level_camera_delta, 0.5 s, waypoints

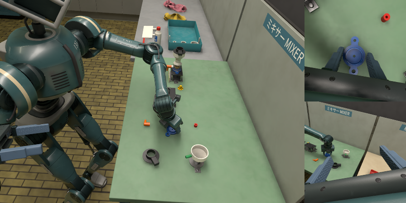R -241 418 329, 96 7 28, 29 -42 -86, 110. L 136 754 681, 30 91 27, 67 0 -74, 54. Base. Camera 775, 3 66 75, 100 -5 0

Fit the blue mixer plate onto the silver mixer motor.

L500500500500501500489 B500500500
